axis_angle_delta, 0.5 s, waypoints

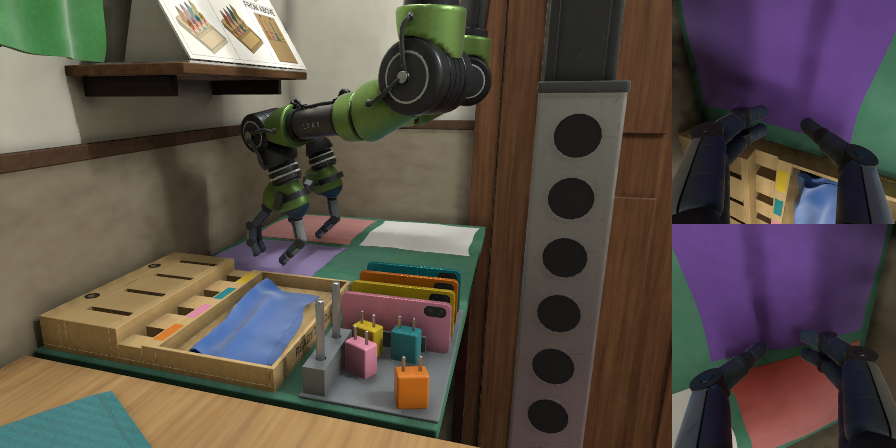R 412 -80 49, 31 2 -95, 95 6 31, 35, tips 0 -27 146, 12 26 147, -12 26 147. L 401 113 48, 31 2 -95, -95 -7 -31, 36, tips 0 27 146, 12 -26 147, -12 -26 147. Base. Camera -86 957 350, 37 -89 -25, -92 -38 -1

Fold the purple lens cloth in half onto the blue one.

right position: 4.3 0.2 -3.2; rotation: -0.07 1.00 0.00 18.0; gripper: 3.6; thumb: 0.0 0.0 0.0; index: 0.0 0.0 0.0; middle: 0.0 0.0 0.0
left position: 4.5 0.2 -3.1; rotation: -0.07 1.00 0.00 17.8; gripper: 3.6; thumb: 0.0 -0.1 0.0; index: 0.0 0.0 0.0; middle: 0.0 0.0 0.0
base: 0.0 0.0 0.0
